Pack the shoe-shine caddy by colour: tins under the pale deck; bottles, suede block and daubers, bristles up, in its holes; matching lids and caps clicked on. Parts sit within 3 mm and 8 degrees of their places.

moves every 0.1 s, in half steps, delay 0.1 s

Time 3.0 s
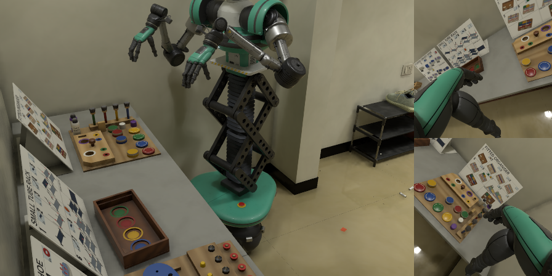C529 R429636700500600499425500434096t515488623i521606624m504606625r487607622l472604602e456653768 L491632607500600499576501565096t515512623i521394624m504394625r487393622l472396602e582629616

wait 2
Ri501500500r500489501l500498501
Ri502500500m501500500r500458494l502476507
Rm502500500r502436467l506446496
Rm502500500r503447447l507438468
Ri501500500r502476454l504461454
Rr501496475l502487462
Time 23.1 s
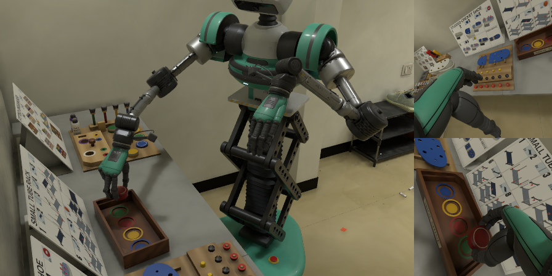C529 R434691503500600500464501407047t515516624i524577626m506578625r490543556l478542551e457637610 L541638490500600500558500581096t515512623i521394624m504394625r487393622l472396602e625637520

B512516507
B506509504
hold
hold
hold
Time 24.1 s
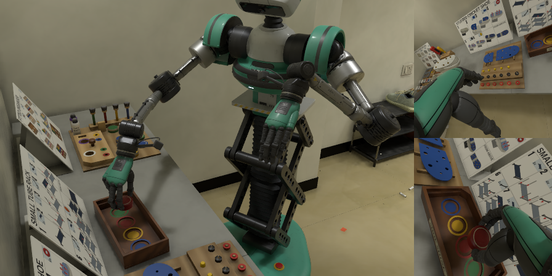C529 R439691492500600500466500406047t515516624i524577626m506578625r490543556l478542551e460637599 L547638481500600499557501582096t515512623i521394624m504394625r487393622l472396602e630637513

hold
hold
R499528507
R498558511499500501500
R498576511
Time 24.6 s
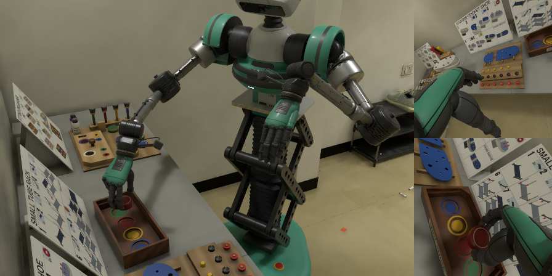C529 R439692493500600500466500406047t515516624i524577626m506578625r490543556l478542551e461637600 L547638482500600499557501582096t515512623i521394624m504394625r487393622l472396602e630637513

R499568504499500501500
R500548500
R500528500
R499514499
R496512499
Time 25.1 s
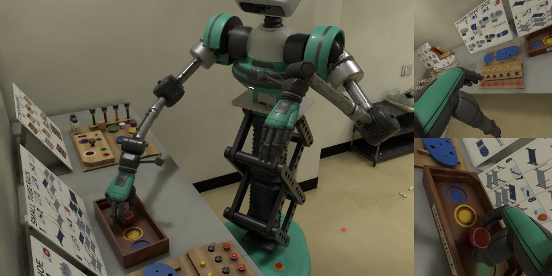C529 R438706494500600500466500406047t515516624i524577626m506578625r490543556l478542551e464641598 L547638482500600499557501582096t515512623i521394624m504394625r488393622l472396602e630637513

R496508499
R496506499
R500506500
R501506501
R501504501
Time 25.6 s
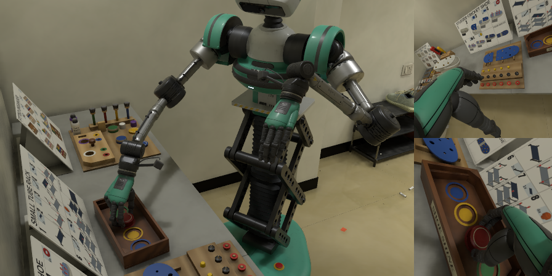C529 R438709494500600499466499406047t515516624i524577626m506578625r490543556l478542551e466641597 L547638482500600499557501582096t515512623i521394624m504394625r487393622l472396602e630637513

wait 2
Rt500513498i499493499m500493499
Rt500504500i500498500m500498500
Rt500499500i500501500m500501500
Rt500499500i500501500m500501500
Rt500498500i500502500m500502500
Rt500498500i500502500m500502500
Rt500496500i500505500m500505500r500499501l500499501
Rt500497500i500504500m500503500r500499502l501497503
Rr500498506l500499504
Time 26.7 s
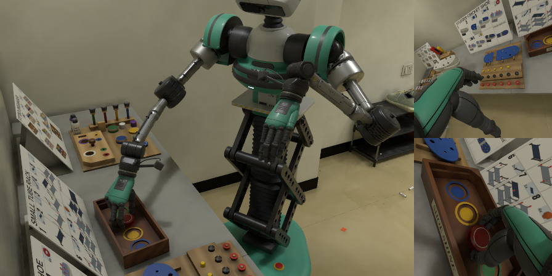C529 R438709494500600499466499406054t515512624i524581626m506581626r490543556l478542551e466642597 L547638482500600499557501582096t515512623i521394624m504394625r487393622l472396602e630637513

Rr500499504l500499503
R500496500r500497504l500500506
R500478500r500499505
R500460500
R500464500
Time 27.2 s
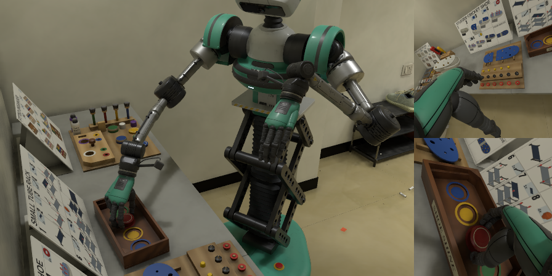C529 R438708494500600499466499406059t515510624i524584626m506583626r490539562l478539558e465641598 L547638482500600499557501582096t515512623i521394624m504394625r487393622l472396602e630637513

Rr500500502
Rr500500501
hold
hold
hold
Re513514498
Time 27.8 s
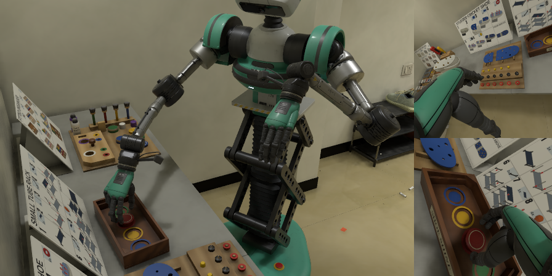C529 R438704494500600499466499406059t515510624i524584626m506583626r490540566l478539559e464641599 L547638482500600499557501582096t515512623i521394624m504394625r487393622l472396602e630637513

R503500500l500500501e525524496
Re532530494
Re531526493
R501502501e532526491
Re535522488
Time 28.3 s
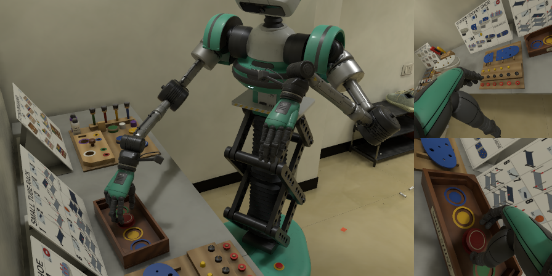C529 R438704494500600499466499406059t515510624i524584626m506583626r490540566l478539560e469646598 L547638482500600499557501582096t515512623i521394624m504394625r487393622l472396602e630637513

R503500500501498501500e533518487
Re521512492
hold
hold
R500500500
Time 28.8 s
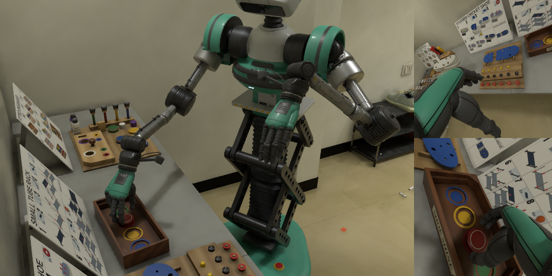C529 R438704494499600500467499406059t515510624i524584626m506583626r490540566l478539560e475650596 L547638482500600499557501582096t515512623i521394624m504394625r487393622l472396602e630637513

hold
Rt500499500i500501500m501502500
R499486501t500496500i500504500m501504500
R499470504
R496464510500498500500
R494472522500496500500t500499500
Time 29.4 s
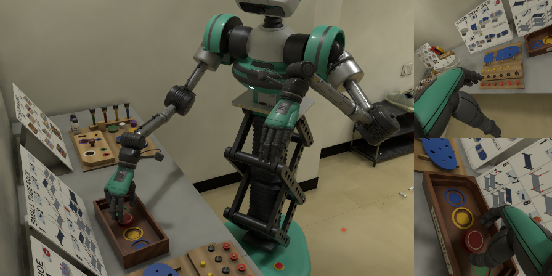C529 R438700494499600500467499406065t515507624i524587626m507587626r490540566l478539560e475650596 L547638482500600499557501582096t515512623i521394624m504394625r487393622l472396602e630637513

R483480549500488500500
R473484581500480497500
R464486605501476499500
R466488615500474500500
R469492618500476500500
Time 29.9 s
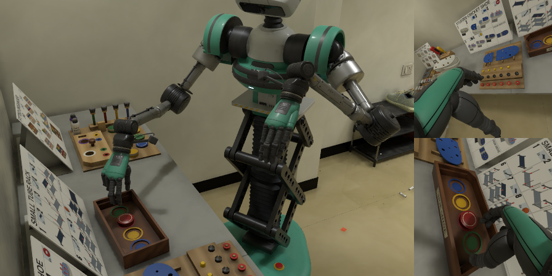C529 R432696511499600499480499402066t515506624i524588626m507587626r490540566l478539560e470653610 L547638482500600499557501582096t515512623i521394624m504394625r487393622l472396602e630637513

R471494616500476497500
R473494616500480497500
R475496617501482499500
R478498620501484499500
R478498620501488499500
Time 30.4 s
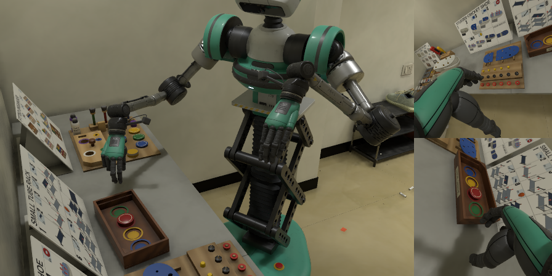C529 R425695540499600499498499400066t515506624i524588626m507587626r490540566l478539560e465654635 L547638482500600499557501582096t515512623i521394624m504394625r487393622l472396602e630637513

R482500621501492499500
R486502620
R489502620
R489502620501502499500
R492504619501506499500e542486581
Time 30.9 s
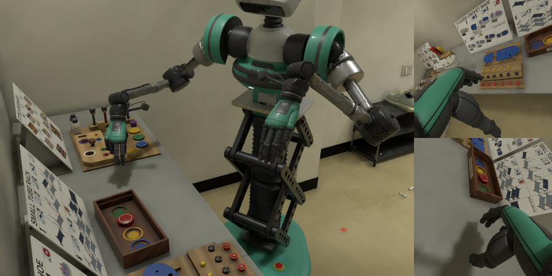C529 R422695570499600499502499400066t515506624i524588626m507587626r490540566l478539560e467650660 L547638482500600499557501582096t515512623i521394624m504394625r487393622l472396602e630637513

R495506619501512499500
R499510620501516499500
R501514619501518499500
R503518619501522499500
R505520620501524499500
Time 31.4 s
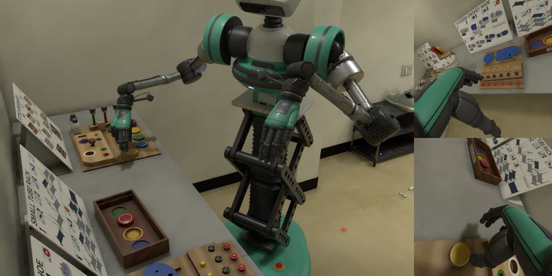C529 R421697600500600499490499400066t515506624i524588626m507587626r490540566l478539560e480647678 L547638482500600499557501582096t515512623i521394624m504394625r487393622l472396602e630637513

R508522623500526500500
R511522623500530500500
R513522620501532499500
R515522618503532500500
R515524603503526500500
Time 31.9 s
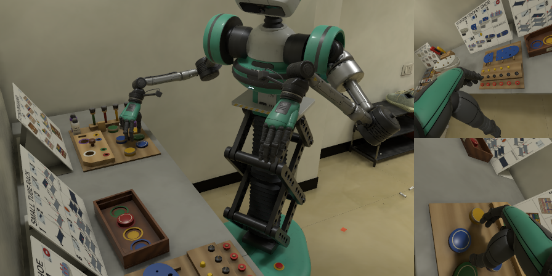C529 R423702629500600499466499406066t515506624i524588626m507587626r490540566l478539560e501647688 L547638482500600499557501582096t515512623i521394624m504394625r487393622l472396602e630637513

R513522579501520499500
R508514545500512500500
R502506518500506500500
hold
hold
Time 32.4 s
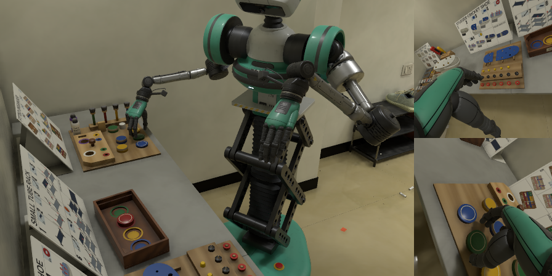C529 R425706643499600499455499411066t515506624i524588626m507587626r490540566l478539560e512647690 L547638482500600499557501582096t515512623i521394624m504394625r487393622l472396602e630637513

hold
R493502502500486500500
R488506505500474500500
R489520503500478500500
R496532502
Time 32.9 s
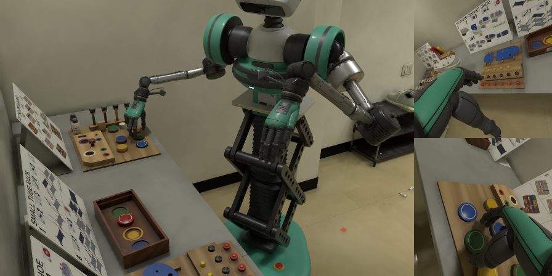C529 R423706644499600499465499406066t515506624i524588626m507587626r490540566l478539560e509646690 L547638482500600499557501582096t515512623i521394624m504394625r487393622l472396602e630637513

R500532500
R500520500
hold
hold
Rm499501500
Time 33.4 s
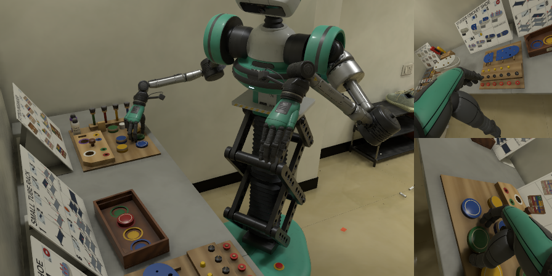C529 R423711644499600499466499406066t515506624i524588626m507586625r490540566l478539560e507648688 L547638482500600499557501582096t515512623i521394624m504394625r487393622l472396602e630637513

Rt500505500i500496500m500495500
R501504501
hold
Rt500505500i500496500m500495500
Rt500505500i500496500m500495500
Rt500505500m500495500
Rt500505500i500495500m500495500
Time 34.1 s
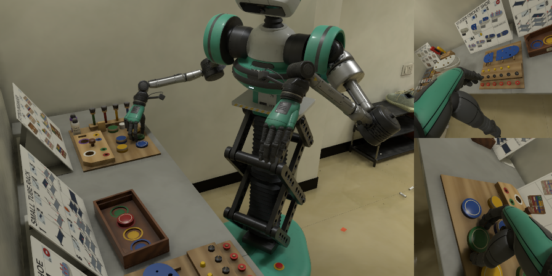C529 R423711644499600499466499406057t515509624i524582626m507580625r490540566l478539560e507648688 L547638482500600499557501582096t515512623i521394624m504394625r487393622l472396602e630637513

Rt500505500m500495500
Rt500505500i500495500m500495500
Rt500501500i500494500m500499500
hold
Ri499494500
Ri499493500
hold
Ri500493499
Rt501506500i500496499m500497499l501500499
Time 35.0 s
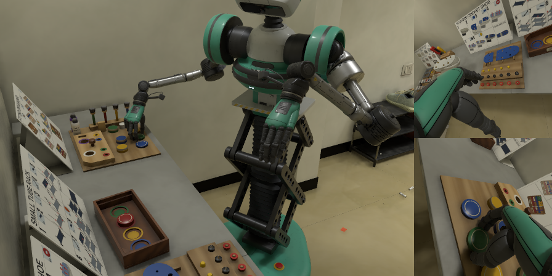C529 R423711643499600499466498406050t515510624i524574626m507576626r490540566l478539560e507648688 L547638482500600499557501582096t515512623i521394624m504394625r487393622l472396602e630637513

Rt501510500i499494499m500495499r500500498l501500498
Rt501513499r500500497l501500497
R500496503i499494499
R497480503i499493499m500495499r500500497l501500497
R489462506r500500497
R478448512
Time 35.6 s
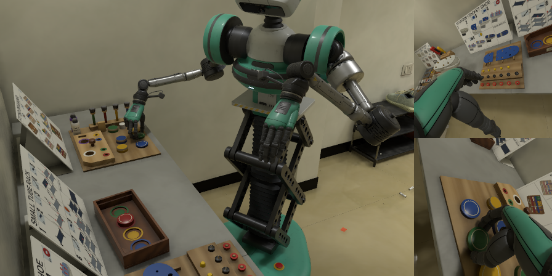C529 R423709644500600499466499406048t515512624i524575626m507575625r490540562l479540556e507647689 L547638482500600499557501582096t515512623i521394624m504394625r487393622l472396602e630637513

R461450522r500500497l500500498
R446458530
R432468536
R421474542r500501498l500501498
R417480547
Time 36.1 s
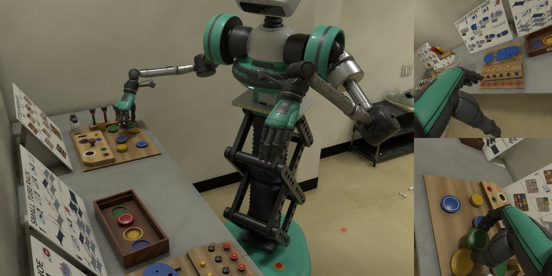C529 R411699651500600499466499406048t515512624i524574626m507575625r491540559l479540554e498644690 L547638482500600499557501582096t515512623i521394624m504394625r487393622l472396602e630637513

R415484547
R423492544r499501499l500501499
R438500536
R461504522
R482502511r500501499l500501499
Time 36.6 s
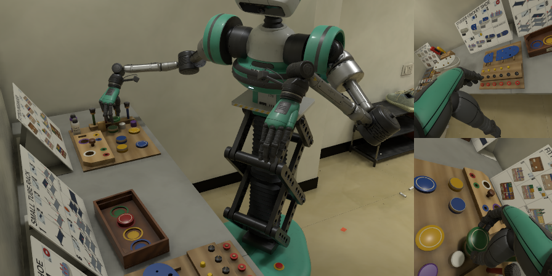C529 R392697661500600499466499406048t515512624i524574626m507575625r490541557l478541552e480639685 L547638482500600499557501582096t515512623i521394624m504394625r487393622l472396602e630637513

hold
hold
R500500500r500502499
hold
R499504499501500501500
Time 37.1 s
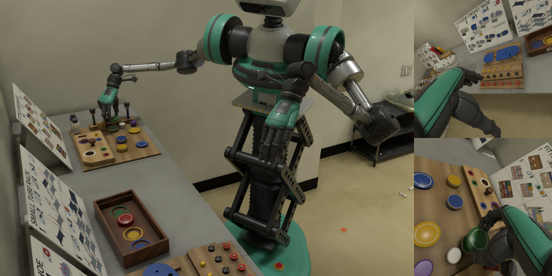C529 R391697662500600499466499406048t515512624i524574626m507575625r490543556l478542551e477638684 L547638482500600499557501582096t515512623i521394624m504394625r487393622l472396602e630637513

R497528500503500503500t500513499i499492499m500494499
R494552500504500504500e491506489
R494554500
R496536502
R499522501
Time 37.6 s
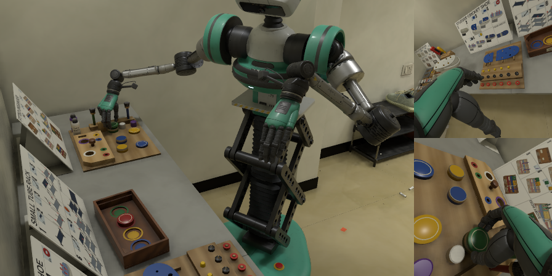C529 R390706662498600501466501406048t514512624i524574626m507574626r490543556l478542551e476639682 L547638482500600499557501582096t515512623i521394624m504394625r487393622l472396602e630637513

R501514501t501510499i500495499m500496499
Rt500503500i500498500m500499500
R500504500t500499500i500501500m500501500
Rt500499500m500501500
R500500500t500498500i500502500m500502500
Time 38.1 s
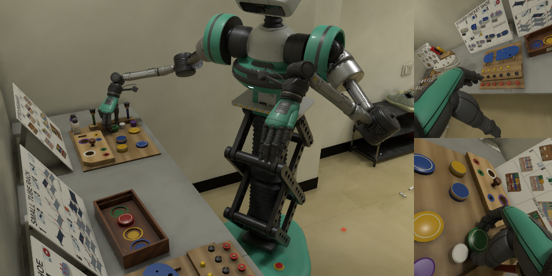C529 R390709662498600501466500406050t514510624i524575626m507575626r490543556l478542551e475640681 L547638482500600499557501582096t515512623i521394624m504394625r487393622l472396602e630637513

Rt500498500i500503500m500503500
Rt500496500i500506500m500507500r500499501l500499501
Rt501498500i500507500r500499502l500500503
Rt501501500r500498506l500499504
Rt501504500r500499504l501498506
R500496500r500498506
R503480503499500499500i499500499r500499505l500499502
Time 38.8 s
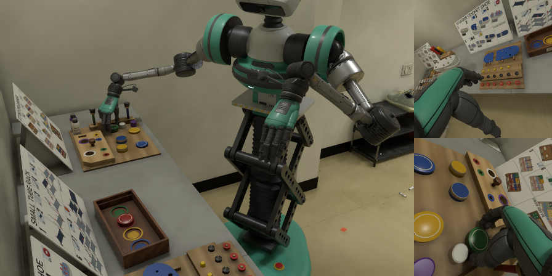C529 R390709662498600501466501406060t515508624i524583626m507583626r490541560l478541555e475641681 L547638482500600499557501582096t515512623i521394624m504394625r487393622l472396602e630637513

R505466507498500496500l500500502
R506470505
R503486503r500500501
hold
Rt500503500i500497500m500497499l501499501
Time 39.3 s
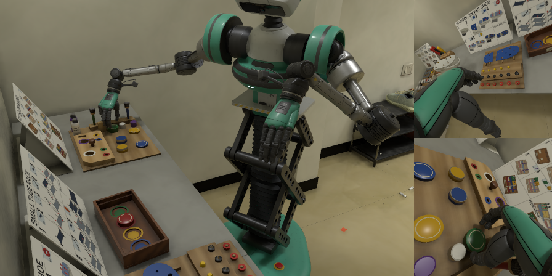C529 R391704663500600501466500406058t515510624i523583625m507583626r490540565l478540559e476639683 L547638482500600499557501582096t515512623i521394624m504394625r487393622l472396602e630637513

Rt500508500i500491500m500491499
Rt500512500i500488500m500488500
Rt500502500i500499500m500499500
Rt500506499i500498500m500498500r500500499l500500499
Rt500502500i500497500m500497500r499500500l499500500
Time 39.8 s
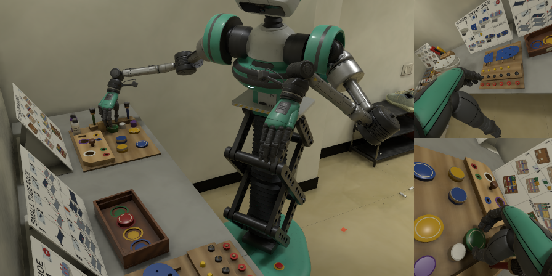C529 R391704663500600501466501406041t515518624i523575625m507575625r490540566l479539560e476639682 L547638482500600499557501582096t515512623i521394624m504394625r487393622l472396602e630637513

Ri500496500l500500501
Rt500499500i501500500m499500500r500500501l500500501
Rt500505499i500498500m500498499r500500499l501500499
Rt500502500i500498500m500499500r501500500l501500500
Rt500502500i500499500m500498500
Rt500505499i500497499m500496499r500501499l500500499
R500502500t500501500i500499500m500499500r499500500l499500500
R500512500t500499500i500500501m500501500
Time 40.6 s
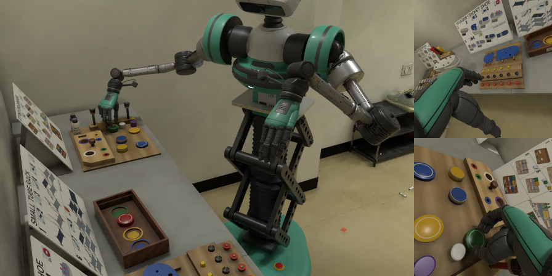C529 R391704663500600501466501406031t515524624i524570625m506569625r491540566l479539560e476639682 L547638482500600499557501582096t515512623i521394624m504394625r487393622l472396602e630637513

R500522500i500501501r500500501l500500501
R500528500
R500526500
R503522503i500501500
R502522504
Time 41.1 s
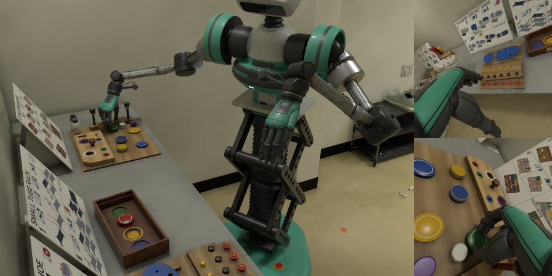C529 R390707662499600500466500406033t515522624i524569625m506570625r490540566l478539560e475640681 L547638482500600499557501582096t515512623i521394624m504394625r487393622l472396602e630637513

Ri500501500
Rt501505500i500498500m500498500r500500499l501500499
Rt501510499i500496500m500497500r500500497l501500497
R502510504t501508499i500498500m500499500r500500498l501500498
R502494504t500499500i500506501m500506501
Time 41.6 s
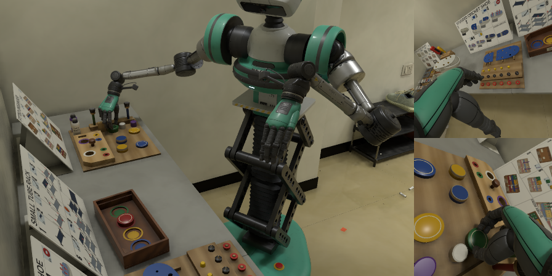C529 R390707662499600500467499406033t515521624i524568625m506569625r490540565l479539559e475640681 L547638482500600499557501582096t515512623i521394624m504394625r487393622l472396602e630637513

R500486503t500489500i500514501m500515501r500500502l500500502
R500486500t500483500i500517500m500517500
R503498500t500486500m500512500
R503518500
R500526500
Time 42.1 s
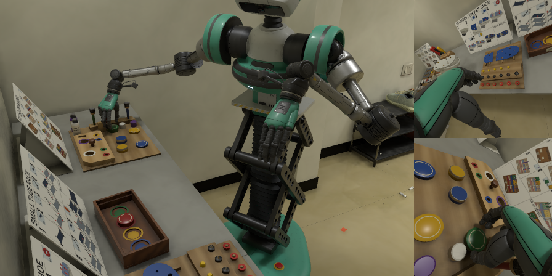C529 R390705663500600501466500406056t515512624i524583626m506583625r490540566l479539559e476640682 L546638482500600499557501582096t515512623i521394624m504394625r488393622l472396602e630637513

R499522501
R499510501
hold
hold
Rt500504500i500496500m500497500
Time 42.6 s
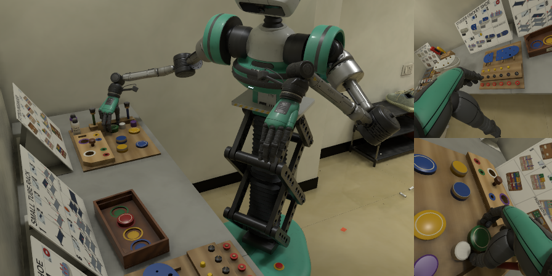C529 R391710663500600501466500406064t515507624i524586625m506586625r490540566l479539560e475641680 L547638482500600499557501582096t515512623i521394624m504394625r487393622l472396602e630637513

Rt500507500i500494500m500495500
Ri500494500m500495500
Rt500505500i500494500m500495500
Rt500504500i500495500m500495500
Rt500504500i500495500m500495500
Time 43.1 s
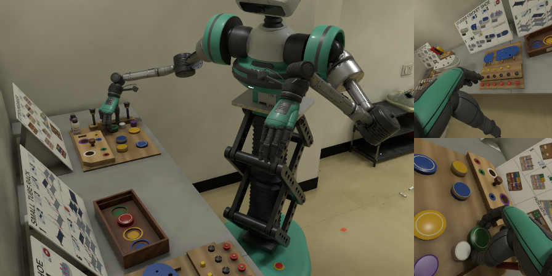C529 R391710663500600501466500406053t515513624i524580625m506582625r490540566l479539560e475641680 L547638482500600499557501582096t515512623i521394624m504394625r487393622l472396602e630637513

Rt500499500i500500501m500499500
Rt500507499i500498500m500498499r500500499l500500499
Rt501514498i499495499m500495498r500500497l500500497
Rt501519497i499492498m500492498l501500497
R500496500t501517498i499492499r500500497
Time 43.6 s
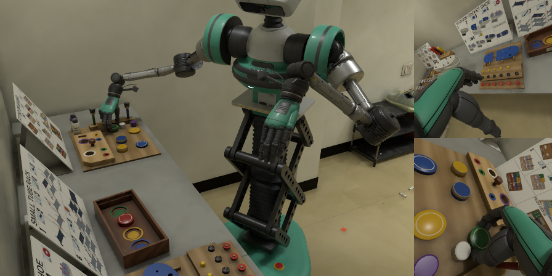C529 R391710663500600501466500406048t515515624i524578625m506579625r490540564l479539558e475641680 L547638482500600499557501582096t515512623i521394624m504394625r487393622l472396602e630637513

R500472500t501517497i499490499m500491498r500500497l501501497
R499446499
R501426496r500500497
R504426493499500499500r500500497l500500498
R509446487e511484521
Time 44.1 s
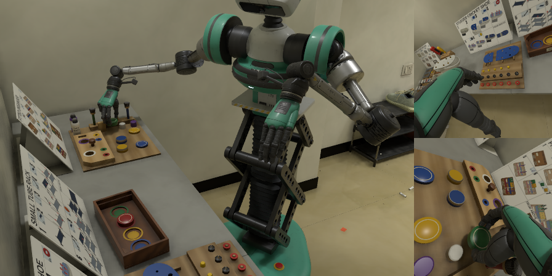C529 R391699663499600501466501406047t515516624i524577625m506578625r490540560l479540554e477639683 L547638482500600499557501582096t515512623i521394624m504394625r487393622l472396602e630637513

R514470475i499491499r500501497l500500498
R530488446
R544492418
R554494401r499501499l500501499
R555494397
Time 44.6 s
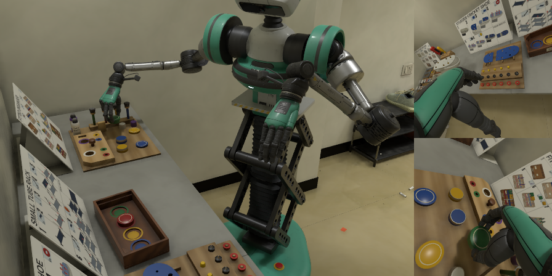C529 R398693650500600501466501406047t515516624i524577625m506578625r491541557l479540552e483639687 L547638482500600499557501582096t515512623i521394624m504394625r487393622l472396602e630637513

R553496394
R550498394r500502499l500501499
R545498393e504504498
R544498391
R542498390
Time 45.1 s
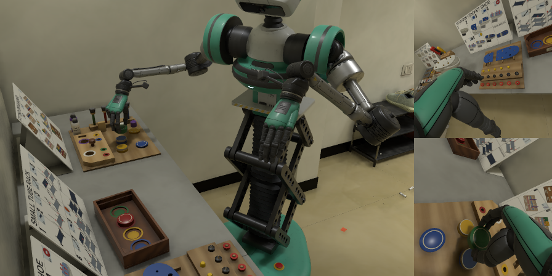C529 R410692624500600501466501406047t515516624i524577625m506578625r490543556l478542551e488642688 L547638482500600499557501582096t515512623i521394624m504394625r487393622l472396602e630637513

R541498389
R537498388
R534498388
R532500389
R528500388
